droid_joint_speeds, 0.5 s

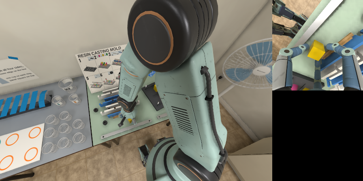R joints -27 23 138 -14 12 27, 264 150 848, -1 0 -100, 97 23 -1, 55, tips 0 -35 147, 31 18 147, -31 18 146. Torso joints 278. Base. Camera 38 187 1515, 51 -18 -84, -33 -94 0

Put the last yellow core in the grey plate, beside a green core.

[0.00, 0.00, 0.00, 0.00, 0.00, 0.00, 0.76, 0.000, 0.026, -0.002, -0.020, -0.011, 0.000, 0.018, -0.010, -0.002, 0.000, 0.000, 0.000, 0.000]
